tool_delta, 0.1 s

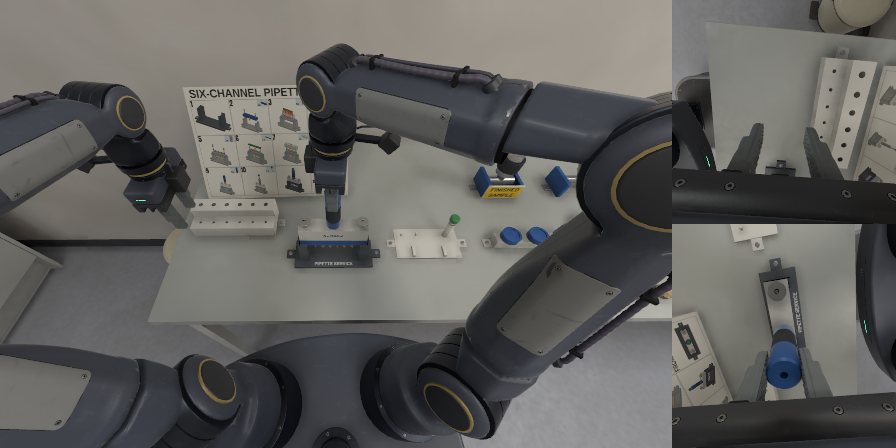R -5 398 336, 0 100 0, -8 0 -100, 31. L -305 431 325, 0 100 0, -1 0 100, 42. Base. Head -6 55. Camera 1407, 0 82 57, 100 0 0

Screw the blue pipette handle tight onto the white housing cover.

R499500501500500559494 L500500500500500500501 B500500500 E500500
